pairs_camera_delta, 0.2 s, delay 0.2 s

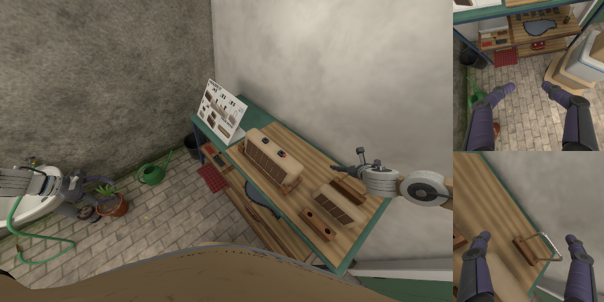R 527 55 625, 43 -13 89, 87 -19 -45, 126, tips 0 -74 146, 0 74 147. L -441 150 582, 50 29 81, 47 70 -54, 45, tips 0 31 146, 0 -31 146. Base. Head 2 52. Camera 1588, 0 -61 -79

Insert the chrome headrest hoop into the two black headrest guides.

R: position x=+22 y=+16 z=+2 rotation rx=+7.1 ry=+3.0 rz=+15.2 thumb thumb_x=+0 thumb_y=+0 thumb_z=+0 index index_x=+0 index_y=+0 index_z=+0 | L: position x=+0 y=+0 z=+0 grip=+1 thumb thumb_x=+0 thumb_y=+0 thumb_z=+0 index index_x=+0 index_y=-1 index_z=+0 | base forward=+0 left=+0 turn_left=+0.0 | head pan=-0.2 tilt=-0.1
